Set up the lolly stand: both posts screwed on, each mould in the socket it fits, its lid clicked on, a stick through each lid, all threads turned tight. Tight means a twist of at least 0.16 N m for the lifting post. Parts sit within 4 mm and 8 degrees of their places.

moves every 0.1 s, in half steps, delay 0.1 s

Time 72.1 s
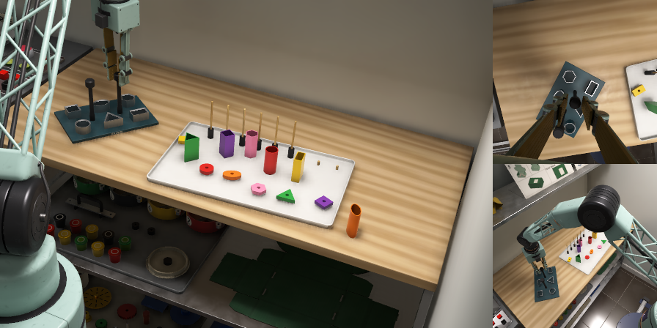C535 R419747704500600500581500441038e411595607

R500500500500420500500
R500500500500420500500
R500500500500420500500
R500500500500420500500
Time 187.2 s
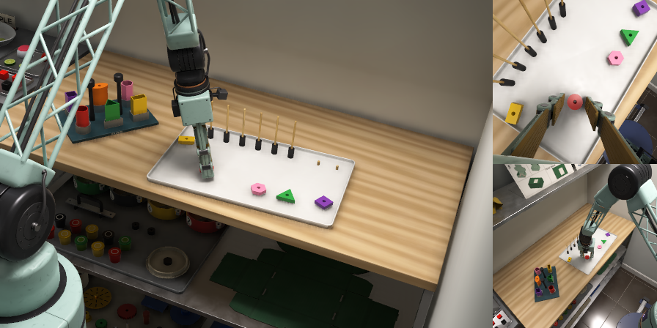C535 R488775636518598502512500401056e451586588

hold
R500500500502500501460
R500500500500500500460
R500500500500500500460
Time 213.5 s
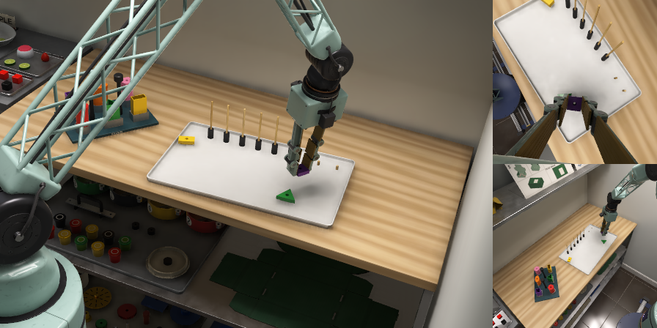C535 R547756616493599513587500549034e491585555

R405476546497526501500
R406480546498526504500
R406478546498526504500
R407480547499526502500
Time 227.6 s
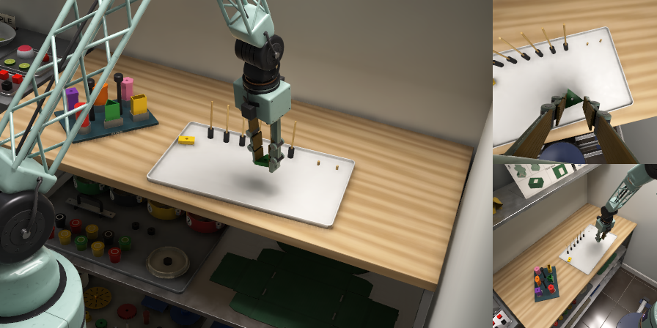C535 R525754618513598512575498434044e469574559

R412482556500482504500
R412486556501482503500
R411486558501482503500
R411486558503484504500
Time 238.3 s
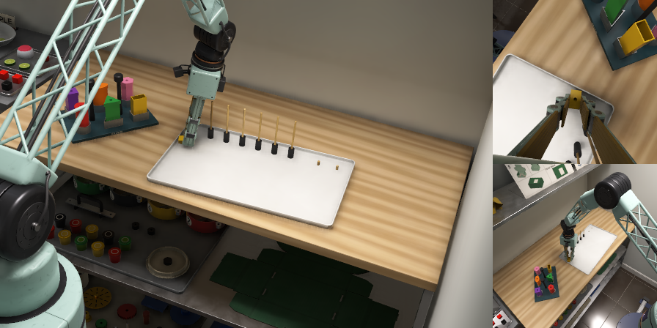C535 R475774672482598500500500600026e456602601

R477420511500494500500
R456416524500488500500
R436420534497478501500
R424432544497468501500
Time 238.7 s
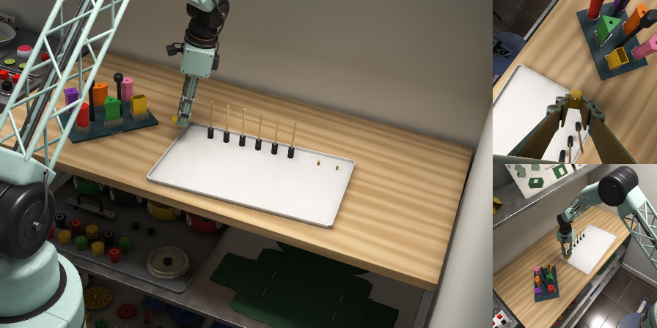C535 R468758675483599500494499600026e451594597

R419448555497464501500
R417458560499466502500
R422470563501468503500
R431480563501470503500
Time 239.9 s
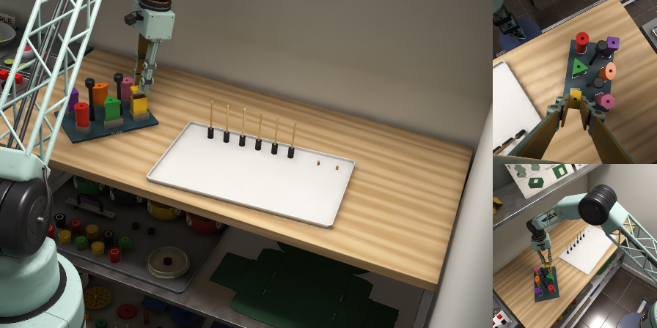C535 R437752701485598491452500587026e429604612

hold
hold
R498508499
R498518499
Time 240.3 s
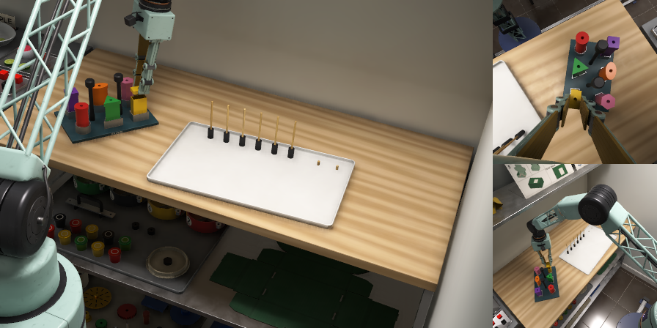C535 R437752701485598491452500588026e429603612

R500524500
R500522500
R500520500
R498524499
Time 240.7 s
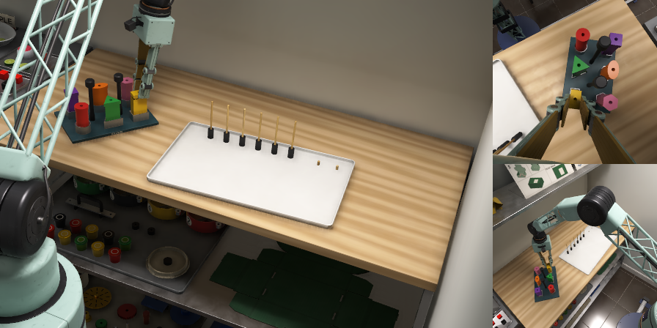C535 R437755701485598492452500588026e429605613

R498530499
R498536499499498502500
hold
hold
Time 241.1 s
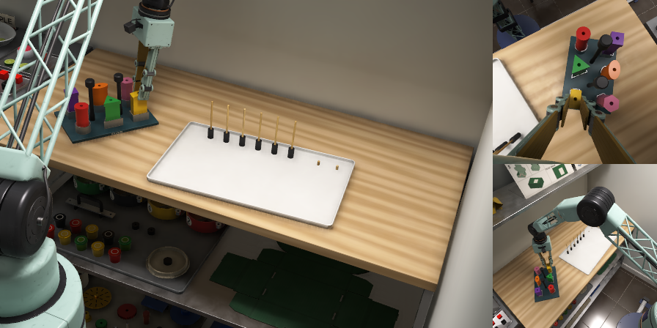C535 R436757701484598491451500587026e429606614

hold
hold
R500508500
R500494500
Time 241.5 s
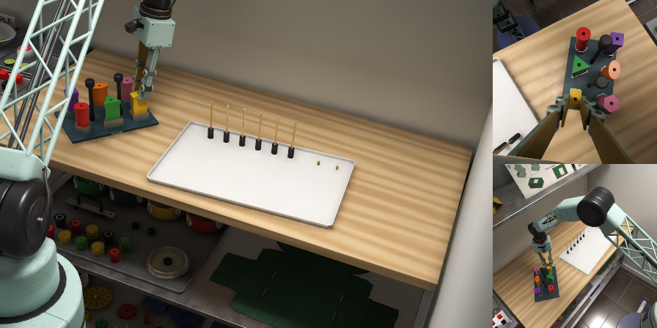C535 R437757701484598491451500587026e430607614

R501482498
R499472497
R500478500
R499488502
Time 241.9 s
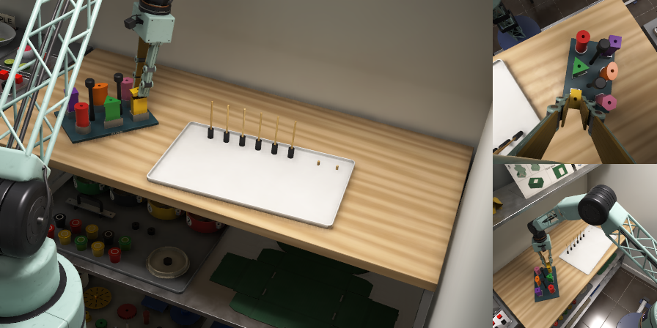C535 R437753700485598492451499587026e429604612

hold
R500498500
hold
hold
R504502502496500509500
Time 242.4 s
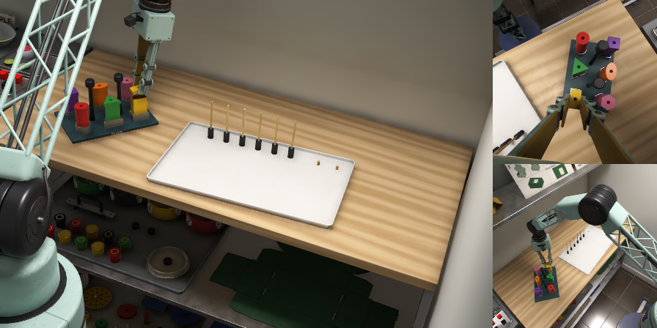C535 R437752701484598491451500587026e429604612

R505504503492500518500
R507512503491500520500
R504516502493500514500
R502522501
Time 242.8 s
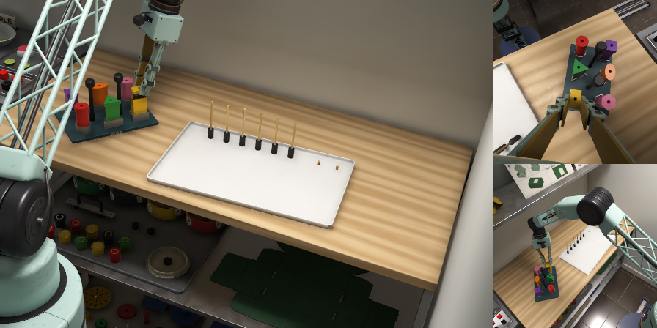C535 R438753701474596486451499587026e434609615

R500526500
R500524500
R500522500
R498528499
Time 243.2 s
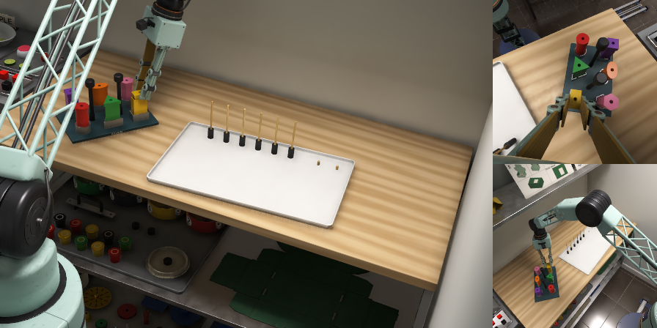C535 R438757701473595486451499587026e436613617

R498532499
R500530500
hold
R500526500
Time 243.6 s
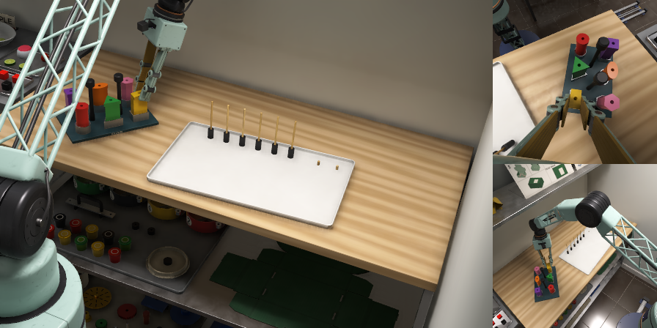C535 R438758701471595485451499587026e437615618

hold
R500524500
R500510500
R500494500
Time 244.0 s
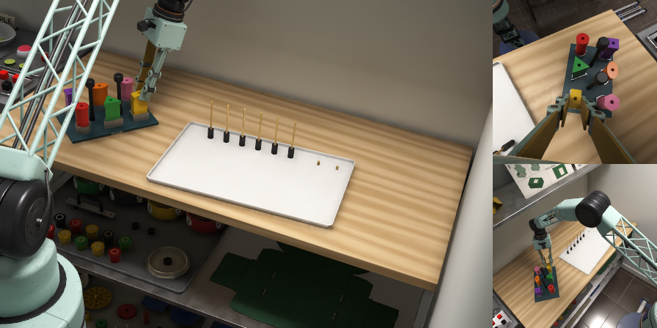C535 R438758701472595485451499587026e436615618

R500482500
R498472499
R500478500500500500500
R500486500
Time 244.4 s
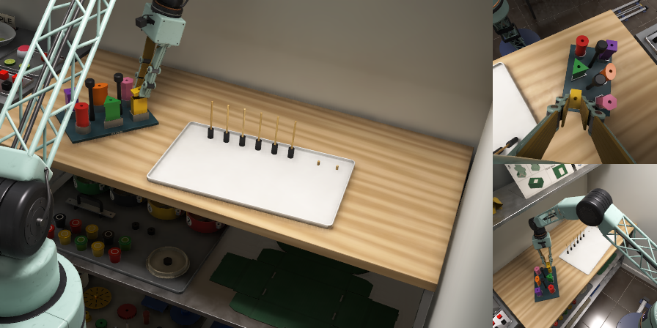C535 R438754701473595486451499587026e435611616

hold
hold
hold
R500512500
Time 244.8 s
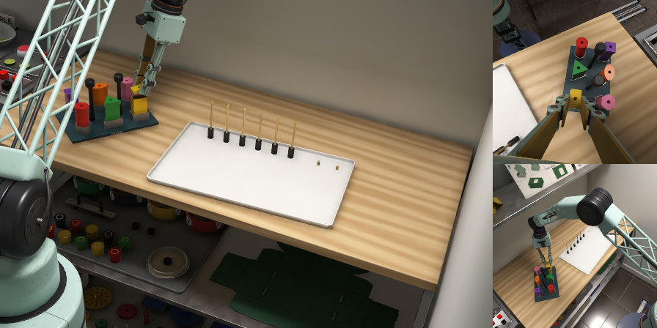C535 R438753701473595486451499587026e435611615

R500524500
R500528500
R500518500500500500511
R500508500
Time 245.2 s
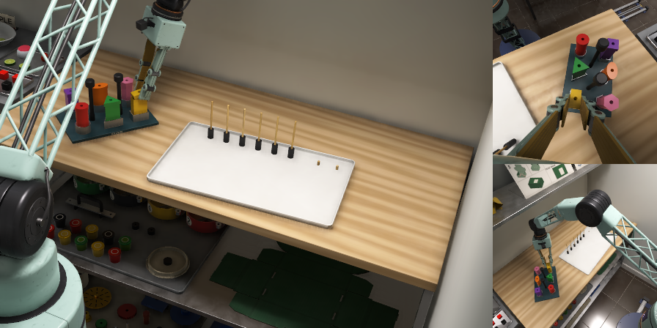C535 R438757701473595485451499587026e436613617

hold
hold
hold
hold
R498500499505500489500
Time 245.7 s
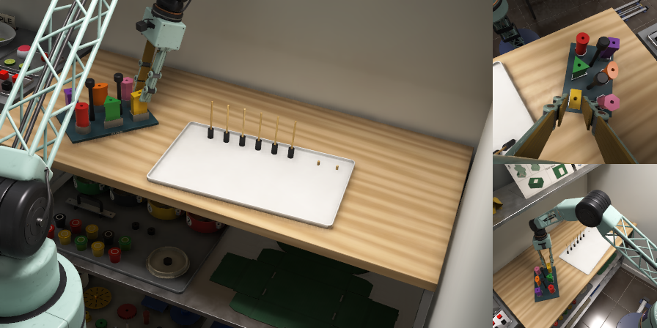C535 R438758701473595485451499587037e436613617

R495496497512500479500
R490492493515500472500
R492492494515500472500
R491494496514500471500
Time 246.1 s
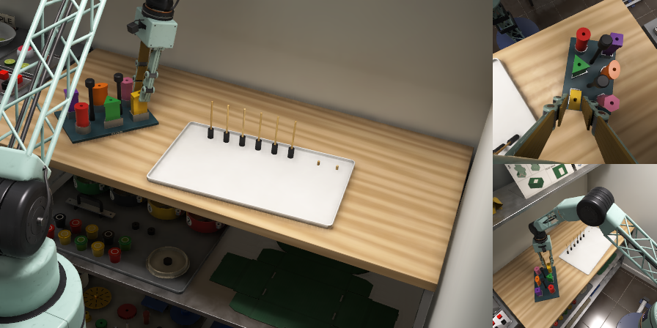C535 R436757700487599494451499587037e427603611

R493492497514500471500
R493492497513500473500
R493494497510500478500
R496496498506500487500
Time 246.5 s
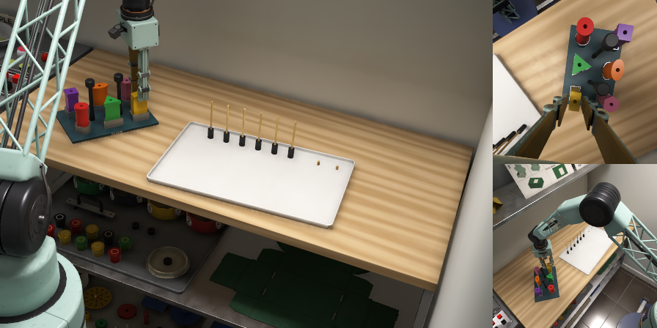C535 R435756700504600503451499587037e419596607

hold
R500500500499500497500
R500502500498500499463
hold
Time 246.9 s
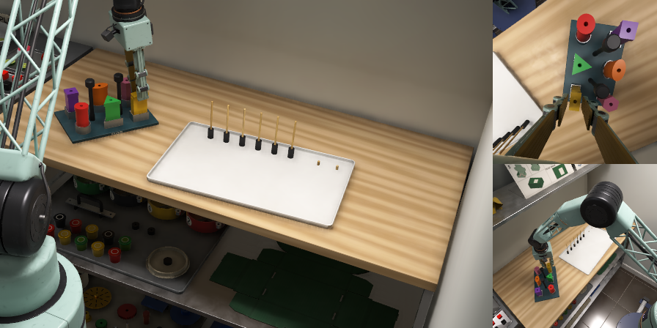C535 R435756699509599506451500587037e416594606

hold
hold
hold
hold
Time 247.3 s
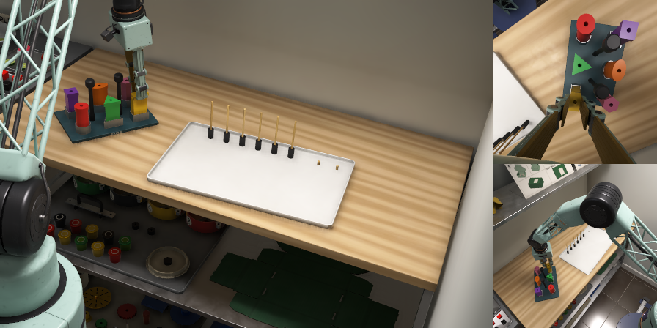C535 R435756699509599505451500587026e416594606

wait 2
R500490500499500502500
R498480499497500505500
R498476499494500513500
R500482500489500519500
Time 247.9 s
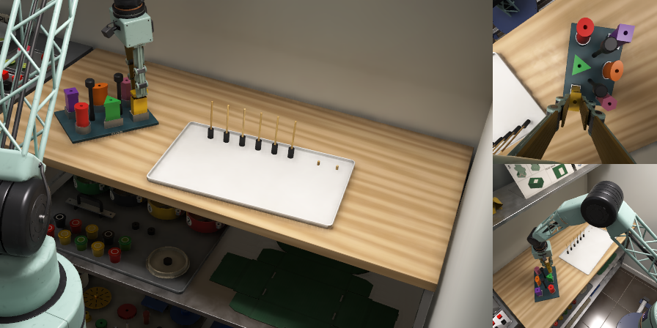C535 R434753699507600504451500587026e417594606

R500490500489500519500
R500494500493500514500
R500496500
hold
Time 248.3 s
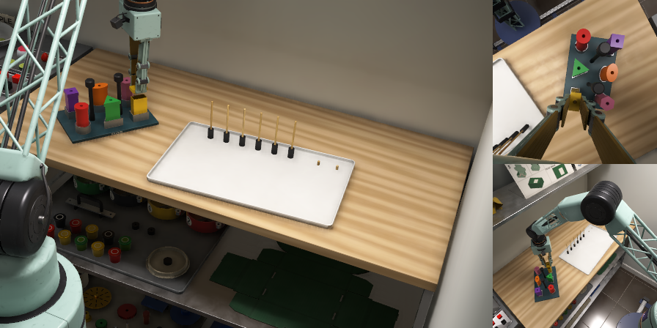C535 R435750699496600498451500587026e422596607

hold
hold
R498510499
R498520499
